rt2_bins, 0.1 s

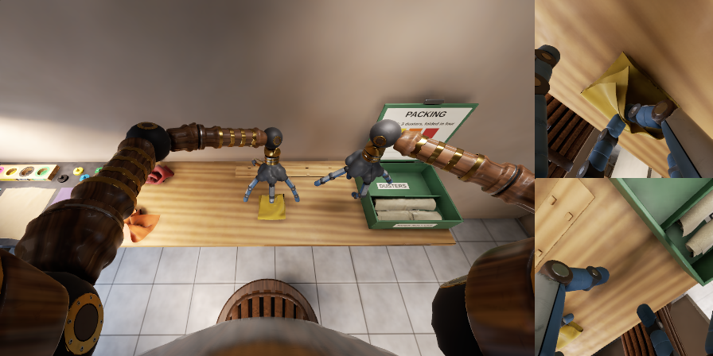R 550 -347 159, 0 0 -100, -100 -3 0, 62, tips 0 -41 179, 146 0 157, 0 41 179, -146 0 157. L 543 -21 49, -47 0 -88, 88 0 -47, 0, tips 0 11 177, 116 0 177, 0 -8 177, -115 0 177. Base. Head 0 56. Camera 109 -3 871, 55 0 -83, 0 -100 0

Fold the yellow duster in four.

0 128 128 128 128 128 128 174 128 128 128 128 128 128 128 128 128 128 128 128 130 128 125 128 130 128 255 128 128 128 128 128 128 128 128 128 128 128 128 128 128 128 128 128
